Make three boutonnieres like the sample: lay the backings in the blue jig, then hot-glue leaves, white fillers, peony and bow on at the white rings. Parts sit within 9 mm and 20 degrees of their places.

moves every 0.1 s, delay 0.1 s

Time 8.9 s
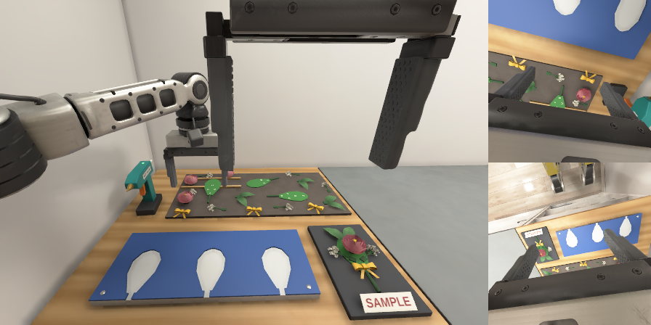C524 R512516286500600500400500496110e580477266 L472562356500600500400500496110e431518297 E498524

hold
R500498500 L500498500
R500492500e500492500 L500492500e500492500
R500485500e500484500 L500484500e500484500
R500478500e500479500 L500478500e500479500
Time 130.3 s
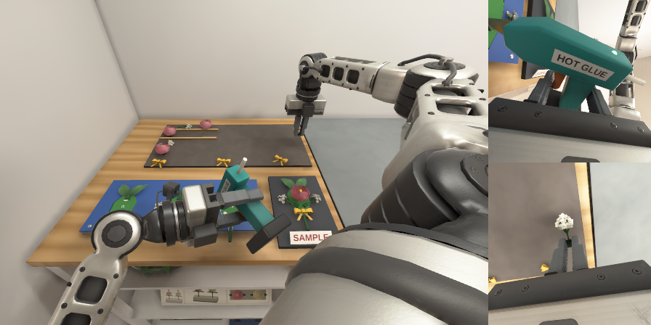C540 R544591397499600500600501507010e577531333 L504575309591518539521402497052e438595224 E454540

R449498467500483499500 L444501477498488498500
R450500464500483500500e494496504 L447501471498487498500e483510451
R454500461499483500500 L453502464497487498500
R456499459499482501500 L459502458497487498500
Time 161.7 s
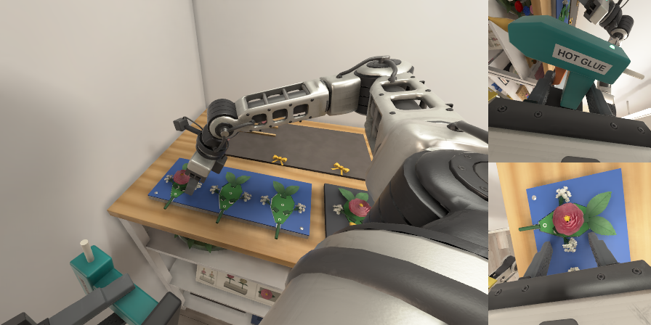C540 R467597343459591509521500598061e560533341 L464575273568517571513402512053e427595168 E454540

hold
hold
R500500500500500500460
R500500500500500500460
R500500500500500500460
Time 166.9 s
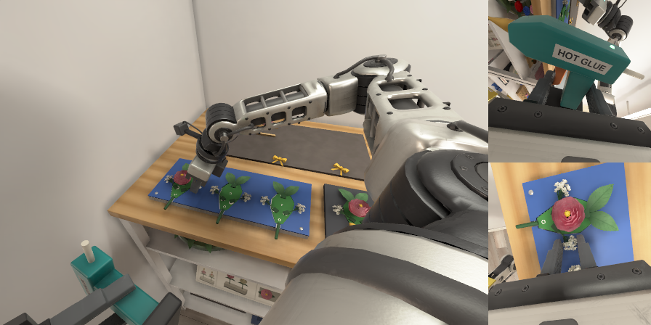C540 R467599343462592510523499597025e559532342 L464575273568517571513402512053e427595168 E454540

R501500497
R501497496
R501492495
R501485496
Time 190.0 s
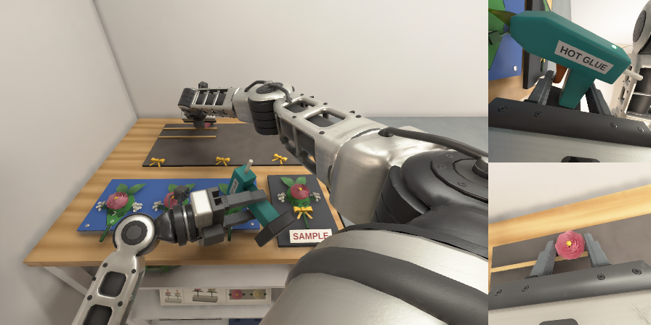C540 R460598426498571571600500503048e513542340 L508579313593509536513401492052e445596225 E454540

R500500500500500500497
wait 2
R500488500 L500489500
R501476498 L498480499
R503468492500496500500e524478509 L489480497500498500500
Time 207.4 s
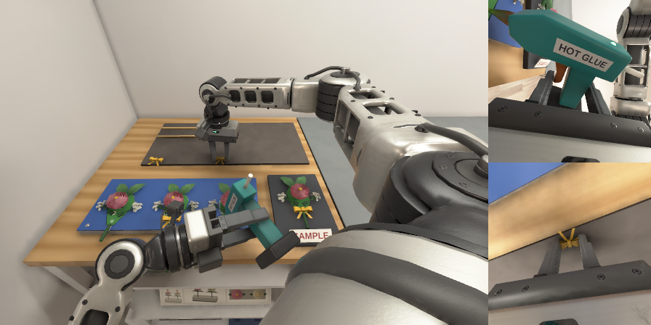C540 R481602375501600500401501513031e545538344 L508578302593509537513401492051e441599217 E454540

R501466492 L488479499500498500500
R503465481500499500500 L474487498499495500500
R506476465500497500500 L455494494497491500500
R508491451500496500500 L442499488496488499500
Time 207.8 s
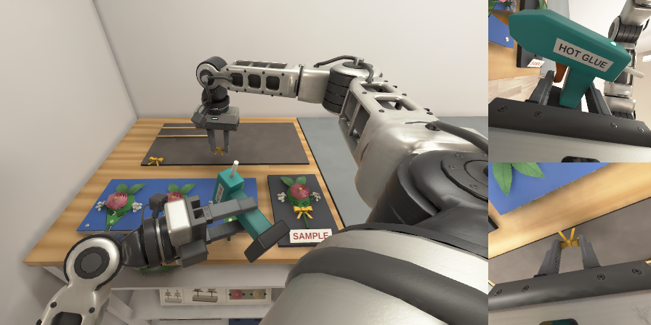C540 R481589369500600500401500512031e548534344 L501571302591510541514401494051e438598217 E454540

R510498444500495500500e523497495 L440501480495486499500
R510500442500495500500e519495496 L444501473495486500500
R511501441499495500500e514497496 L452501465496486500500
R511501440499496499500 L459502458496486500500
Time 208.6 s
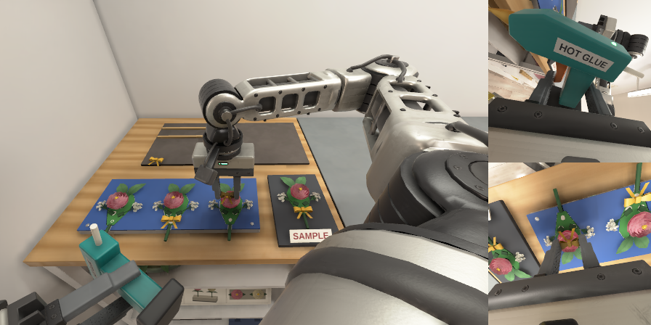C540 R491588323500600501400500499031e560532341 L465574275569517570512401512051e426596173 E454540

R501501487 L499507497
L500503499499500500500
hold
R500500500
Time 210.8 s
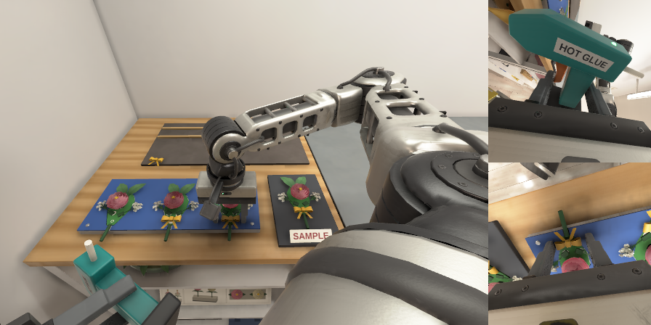C540 R492600318501600500400501499053e559537342 L464576273568517571511401513051e428595167 E454540

R498471511501500500500 L496490510501499501500
R494473523502501500500 L492496521502499502500
R487483540504502500500 L484499539503498503500
R481494553506503500504 L478499554503497503500
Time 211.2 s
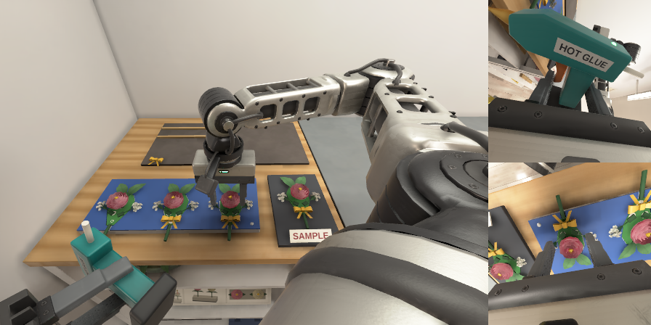C540 R490589324500600502400500500053e560534342 L462573279567517572514402511051e425596173 E454540

R475500558507503500500e480496506 L475499562504496504500
R470500557508503500500 L475501561504496504500
R465499553508503500500 L479508550503497504500
R461500548508504500500 L485515536502498503500
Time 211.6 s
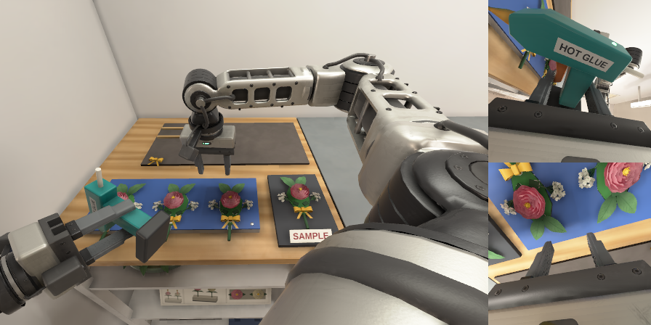C540 R477588351501599513400500505057e548532344 L451574306563517576519402507051e422595199 E454540

R456500542508504500500 L492517519
R452500537508503499500 L497513506501499500500
R448500532508503499500 L499507500
R444500528508503500500
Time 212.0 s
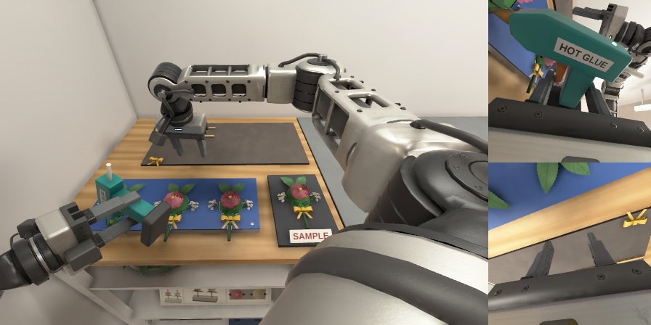C540 R457588367503597523401501511057e526533344 L449580311562517577520402506051e423596202 E454540

R443499522508503500500
R443499516507503500500
R452499511506502500500
R466500506505501500500
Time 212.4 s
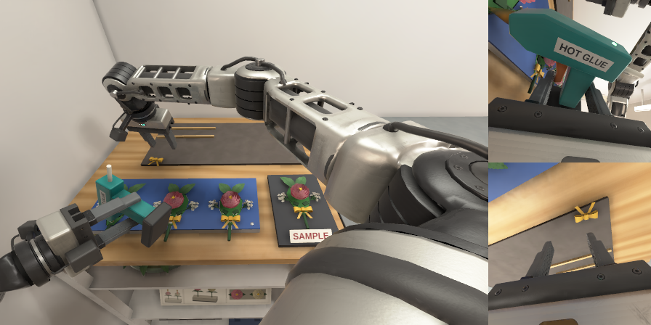C540 R434588374505595531401501515057e501533335 L449580311561517577520402506051e423596202 E454540

R481500503
hold
hold
hold
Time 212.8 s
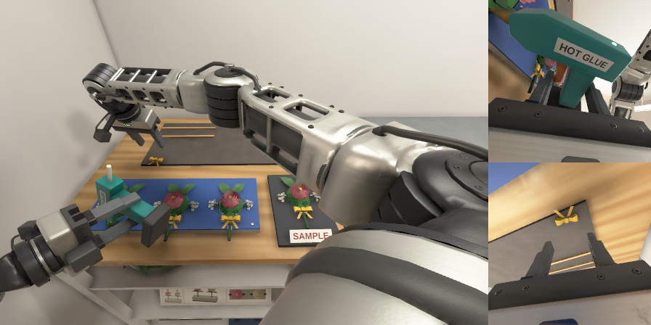C540 R430588375505594533401500515057e494533332 L448580311561517577520402506051e423596202 E454540

L500499500500500500503
hold
hold
L500500500500500500497
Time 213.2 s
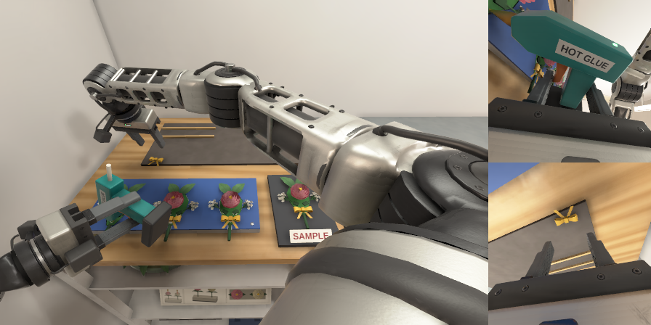C540 R430588375505594534401500515057e495533332 L448580311561517577520402506054e423596202 E454540

hold
hold
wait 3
L499500501
L498500502
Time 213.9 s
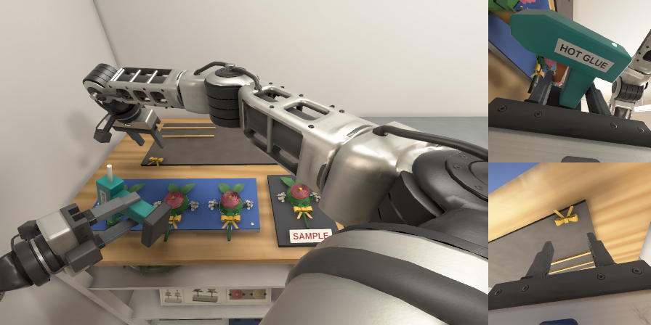C540 R430588375505594534401500515057e495533332 L448580311561517577520402506052e423595202 E454540

L497500502
L498501501
hold
L500500500
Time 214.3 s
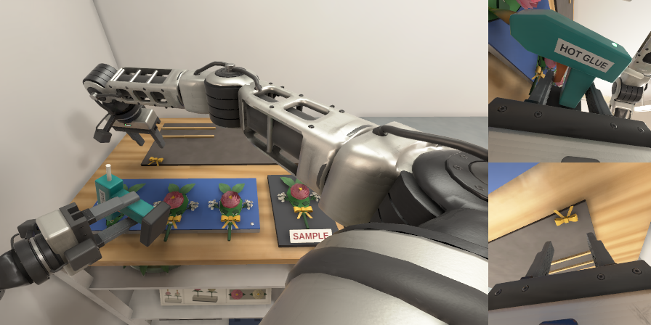C540 R430588375505594534401500515057e495533332 L447581312561517577520402506052e423595202 E454540

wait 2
R500505500 L500499500501500500490
R500512500
R500520500
R501524500
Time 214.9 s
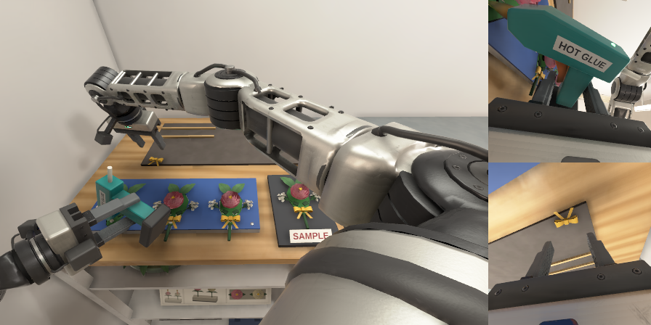C540 R429591375505594534401500515057e494535331 L447580312561517577520402505044e423595202 E454540

R501522500
R500519500
R499513500
R500508499
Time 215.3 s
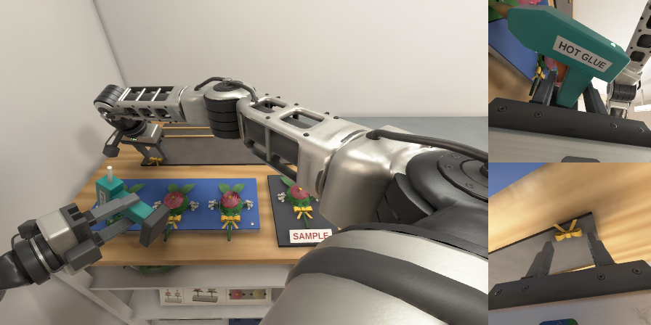C540 R430600375505594534401500515057e493540330 L447580312561517577520402505044e423595202 E454540

R500503500
R500501500
hold
R500501500500500500472 L500500500500500500508
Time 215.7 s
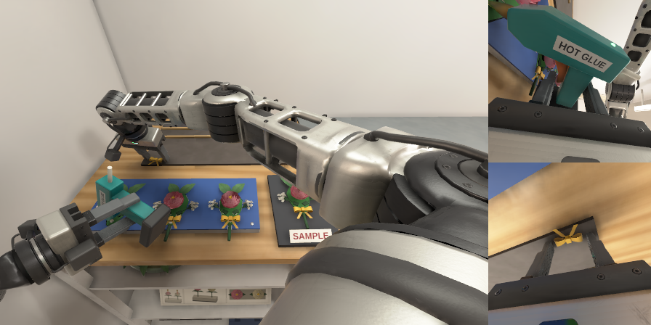C540 R430601375505594534401500515057e493540330 L447580312561517577520402505044e423595202 E454540

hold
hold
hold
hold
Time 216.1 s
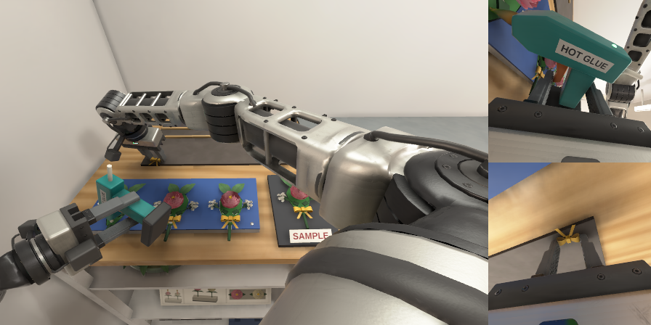C540 R430601375505594534401500515033e493540330 L447580312561517577520402505053e423595202 E454540

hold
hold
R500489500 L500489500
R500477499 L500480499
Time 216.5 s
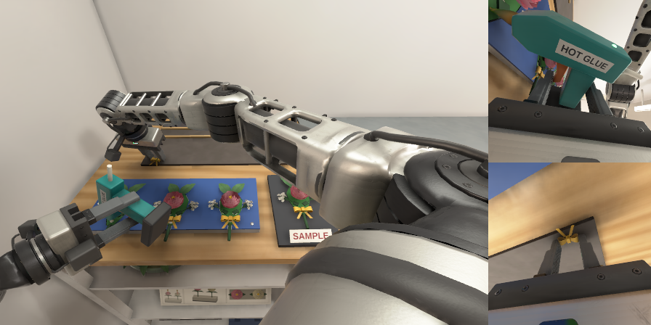C540 R430600375505594534401500515031e494539331 L448579312561517577520402505053e423595203 E454540

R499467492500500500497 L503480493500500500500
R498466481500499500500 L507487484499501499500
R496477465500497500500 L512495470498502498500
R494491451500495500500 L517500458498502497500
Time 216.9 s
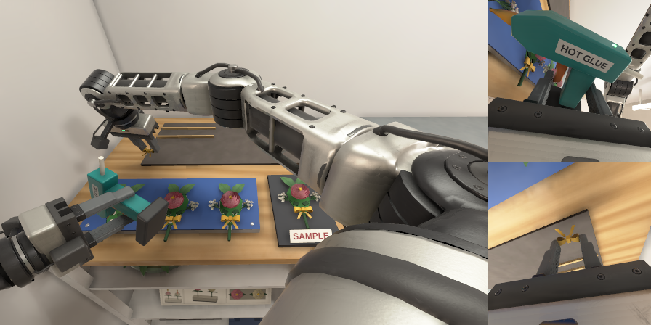C540 R429588369505594534401500514034e496534333 L449573307562517576519402506053e421594201 E454540

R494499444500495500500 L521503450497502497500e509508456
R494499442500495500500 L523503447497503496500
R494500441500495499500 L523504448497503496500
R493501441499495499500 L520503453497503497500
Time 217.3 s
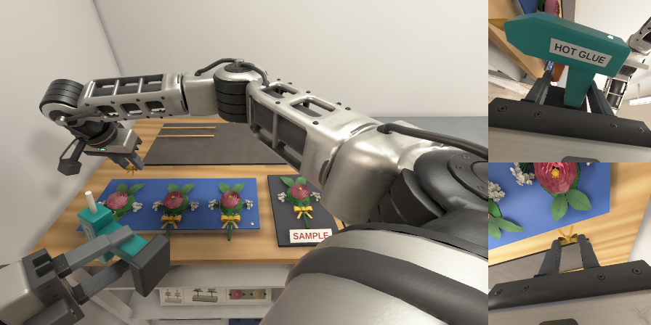C540 R426587342502594535400500505030e497532333 L460575284566518573514402511053e425596178 E454540

R493501442499495500500 L515502464498503498500
R494500446499495500500 L510501477499502498500
R495500459 L505501490
R497501474500498500500 L501500497
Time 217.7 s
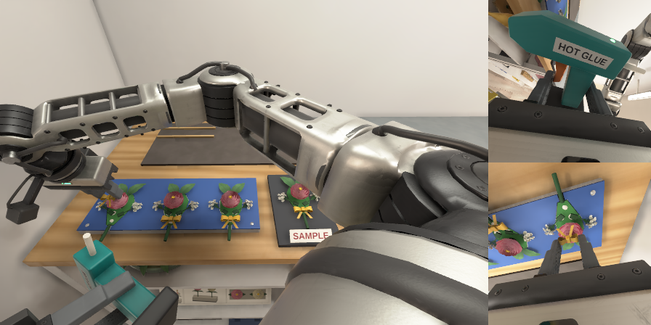C540 R424587322500594534400500499030e492532330 L464576273568518571512402513053e427595168 E454540

R498501488
R500500496
R500500499
hold
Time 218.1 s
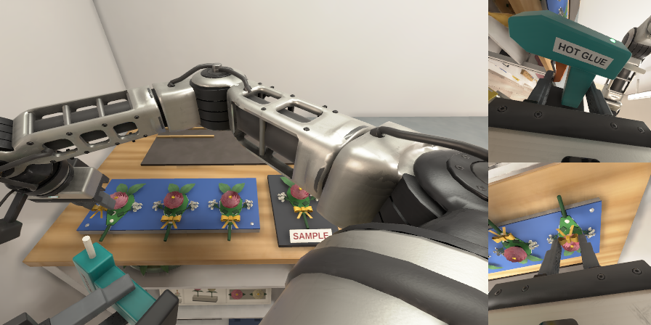C540 R424587317499594534400500498030e490532328 L464576273568518571512402513053e427595167 E454540

R500501501
R500505501
R501510502
R501517503
R501521503
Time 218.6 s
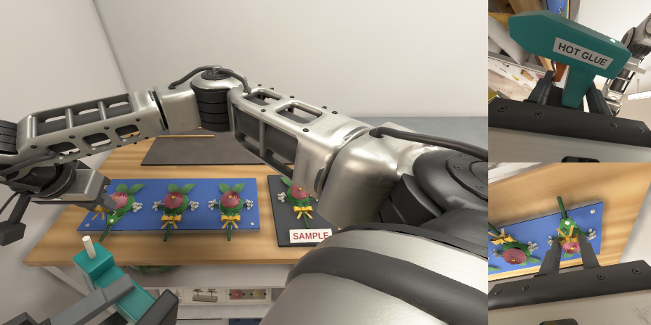C540 R424590318499594534400500498030e490534328 L464576273568518571512402513053e427595167 E454540

R501521502
R500517500
R500512500
R500508500499500500500
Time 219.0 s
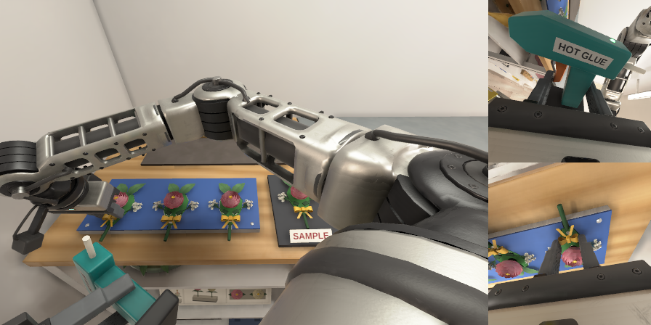C540 R424598318499594534400500498030e490537328 L464576273568518571512402513053e427595167 E454540

hold
R500503500500500499522
hold
hold
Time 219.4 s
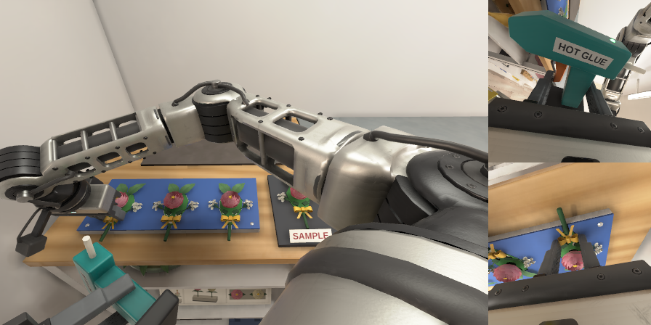C540 R424599318499594534400500498044e490538328 L464576273568518571512402513053e427595167 E454540

hold
hold
hold
R502491500
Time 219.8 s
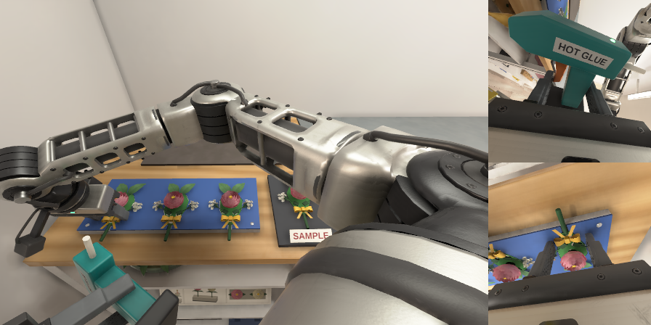C540 R424599318500594534400500498052e490538328 L464576273568517571512402513053e427595168 E454540

R503479501499501500500
R507466504499505501500
R516464508498512500500
R531474517496522500500
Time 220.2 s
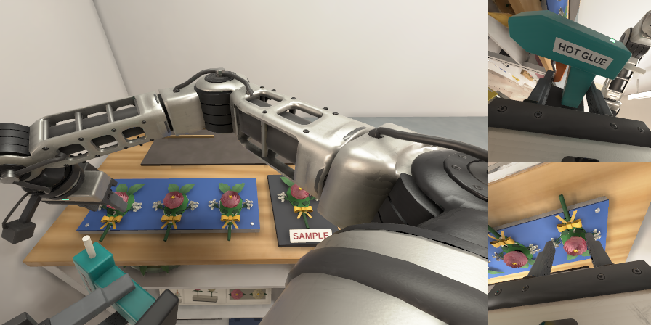C540 R426589319501594533400500503053e491534329 L464576273568517571512402513053e427595167 E454540

R543488523494530501500
R550497527493535502500
R552499527493537503500
R553499528494538504500
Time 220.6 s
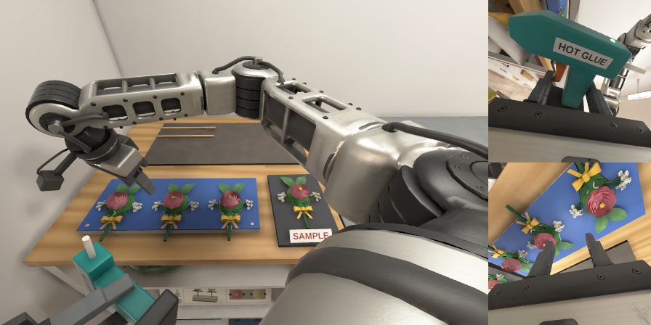C540 R447584331512597520415500552053e510533340 L464576273568517571512402513053e427595167 E454540

R552499528495539504500
R551499528495539505500
R550499528496538506500
R551499529497538506500
